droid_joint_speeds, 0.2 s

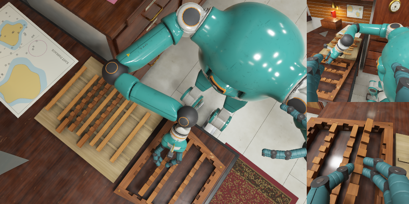R joints 103 42 -67 121 -135 94 -13, 521 12 860, 62 14 -77, 31 -95 8, 14, tips 0 -15 146, 12 18 147, -12 13 147. L joints 49 66 55 137 -42 87 -84, 267 204 1128, 19 -91 -38, -98 -21 3, 126, tips 0 75 145, 12 -74 147, -12 -74 147. Torso joints 360. Base. Camera 601 21 1836, -23 -19 -95, -64 77 0

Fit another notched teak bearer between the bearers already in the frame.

[0.15, -0.58, -0.11, -0.46, -0.10, 0.09, 0.10, 1.00, 0.000, 0.000, 0.000, 0.000, 0.000, 0.000, 0.000, 0.000, 0.000, 0.00, 0.00, 0.00, 0.00, 0.00, 0.00, 0.00, 0.00, 0.000, 0.000, 0.000, 0.000, 0.000, 0.000, 0.000, 0.000, 0.000, 0.000, 0.000, 0.000, 0.00]
